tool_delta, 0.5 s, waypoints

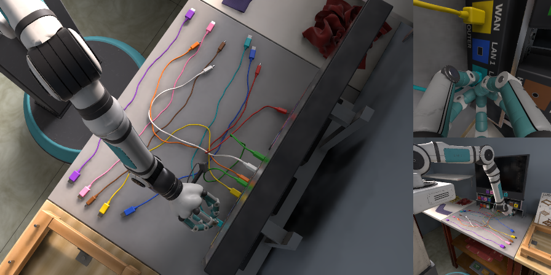R 27 1216 44, 68 57 -46, -13 -53 -84, 12, tips 0 -21 145, 0 -4 133, 6 7 140, -8 9 141, -20 1 144. Base. Camera 1274, 1 98 22, 100 -1 0

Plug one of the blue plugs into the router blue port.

R536538404496489507527t500493501i527495513m510515505r491514505l493491502 B499500500
